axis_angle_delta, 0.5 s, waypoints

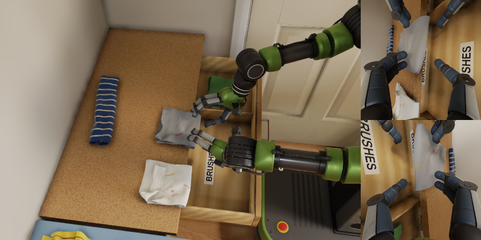R 510 -18 770, 76 37 -53, 57 0 82, 56, tips 0 -37 146, 12 36 147, -12 36 146. L 509 75 769, 69 -53 -48, -57 1 -82, 55, tips 0 37 145, 12 -36 146, -12 -36 146. Base. Camera 464 633 1697, 10 -56 -82, -99 -14 -3

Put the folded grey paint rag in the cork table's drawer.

right position: 3.3 -0.1 0.1; rotation: 0.07 -1.00 -0.03 1.5; gripper: 5.6; thumb: 0.0 0.0 0.0; index: 0.0 0.1 0.0; middle: 0.0 0.0 0.0
left position: 3.4 0.0 0.1; rotation: 0.03 -1.00 -0.03 2.8; gripper: 5.6; thumb: 0.0 0.1 0.0; index: 0.0 0.0 0.0; middle: 0.0 0.0 0.0
base: 0.0 0.0 0.0
